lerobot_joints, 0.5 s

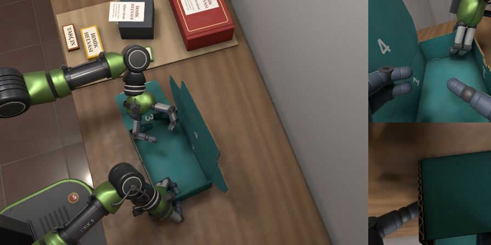R joints -17 -6 99 -45 -84 -58, 515 -186 24, 48 2 -87, 5 100 5, 12, tips 0 -12 127, 12 17 130, -12 16 131. L joints -5 19 68 52 -109 -25, 557 -24 107, 20 -91 -36, -90 -2 -44, 45, tips 0 31 129, 12 -30 131, -12 -30 131. Torso joints 728. Base. Camera 433 -381 1208, 16 31 -94, 89 -46 0
{"right_j1.pos": -17.0, "right_j2.pos": -5.8, "right_j3.pos": 98.7, "right_j4.pos": -44.7, "right_j5.pos": -83.8, "right_j6.pos": -57.6, "right_grip.pos": 9, "right_thumb_x.pos": 0.0, "right_thumb_y.pos": -12.3, "right_thumb_z.pos": 127.1, "right_index_x.pos": 11.5, "right_index_y.pos": 17.4, "right_index_z.pos": 129.8, "right_middle_x.pos": -11.5, "right_middle_y.pos": 15.8, "right_middle_z.pos": 130.8, "left_j1.pos": -4.5, "left_j2.pos": 18.8, "left_j3.pos": 67.9, "left_j4.pos": 52.1, "left_j5.pos": -109.3, "left_j6.pos": -25.4, "left_grip.pos": 35, "left_thumb_x.pos": 0.0, "left_thumb_y.pos": 31.5, "left_thumb_z.pos": 129.4, "left_index_x.pos": 11.5, "left_index_y.pos": -30.3, "left_index_z.pos": 130.8, "left_middle_x.pos": -11.5, "left_middle_y.pos": -30.5, "left_middle_z.pos": 130.8, "t1.pos": 728.5, "forward.pos": 0.0, "left.pos": 0.0, "turn_left.pos": 0.0}

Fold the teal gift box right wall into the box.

{"right_j1.pos": -17.1, "right_j2.pos": -5.8, "right_j3.pos": 98.5, "right_j4.pos": -44.8, "right_j5.pos": -83.7, "right_j6.pos": -57.4, "right_grip.pos": 0, "right_thumb_x.pos": 0.0, "right_thumb_y.pos": -5.3, "right_thumb_z.pos": 123.1, "right_index_x.pos": 11.5, "right_index_y.pos": 9.5, "right_index_z.pos": 125.7, "right_middle_x.pos": -11.5, "right_middle_y.pos": 4.2, "right_middle_z.pos": 124.3, "left_j1.pos": -14.5, "left_j2.pos": 20.2, "left_j3.pos": 73.7, "left_j4.pos": 35.5, "left_j5.pos": -101.1, "left_j6.pos": -39.3, "left_grip.pos": 36, "left_thumb_x.pos": 0.0, "left_thumb_y.pos": 31.9, "left_thumb_z.pos": 129.4, "left_index_x.pos": 11.5, "left_index_y.pos": -29.6, "left_index_z.pos": 131.1, "left_middle_x.pos": -11.5, "left_middle_y.pos": -30.2, "left_middle_z.pos": 130.8, "t1.pos": 728.8, "forward.pos": -0.1, "left.pos": 0.1, "turn_left.pos": 0.0}
